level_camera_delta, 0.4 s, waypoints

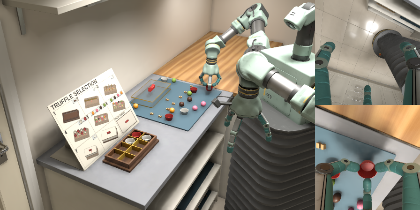R 295 895 1755, 0 100 0, 78 0 -63, 34, tips 0 -26 133, 22 12 132, -21 12 132. L 265 628 891, 0 100 0, -40 0 92, 142, tips 0 82 147, 71 -41 147, -71 -41 147. Base. Camera 1786, 0 50 87, 100 0 0

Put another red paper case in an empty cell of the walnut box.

R501475499500500500485t500503499i496498498m505498498 L501500499500500500500 B500500500
